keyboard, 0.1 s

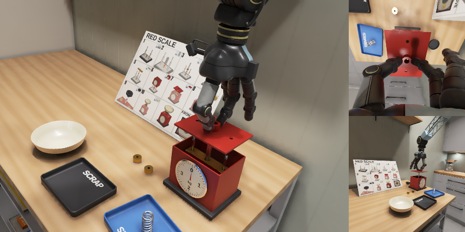R 121 303 541, -1 100 0, 70 1 72, 20, tips 0 -23 175, 30 96 176, 0 20 178, -30 95 176. Camera 514, 5 49 87, 100 -9 0

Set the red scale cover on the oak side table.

> x14
